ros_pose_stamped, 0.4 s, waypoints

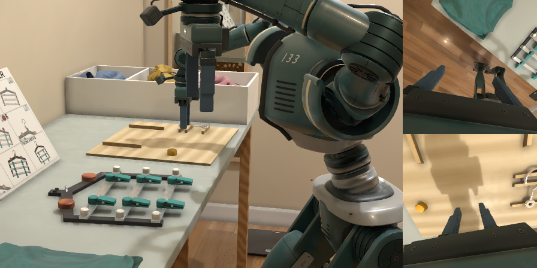R 220 -622 72, 0 0 -100, -34 -94 0, 41. L 371 330 346, 0 0 -100, 0 -100 0, 110. Base. Camera 585 1377 556, -20 -95 -25, -98 20 2
right_pose: {position: {x: 0.2196, y: -0.6221, z: 0.0718}, orientation: {x: 0.985, y: -0.173, z: -0.002, w: 0.001}}
right_gripper: {position: 0.0410}
left_pose: {position: {x: 0.3708, y: 0.3299, z: 0.3464}, orientation: {x: 1.000, y: 0.000, z: 0.000, w: 0.000}}
left_gripper: {position: 0.1100}
base: {forward: 0.0000, left: 0.0000, turn_left: 0.000}

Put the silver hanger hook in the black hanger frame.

right_pose: {position: {x: 0.1247, y: -0.7609, z: 0.0695}, orientation: {x: 0.975, y: -0.221, z: 0.000, w: 0.001}}
left_pose: {position: {x: 0.3708, y: 0.3300, z: 0.3463}, orientation: {x: 1.000, y: 0.000, z: 0.000, w: 0.000}}
base: {forward: -0.0001, left: -0.0001, turn_left: 0.000}
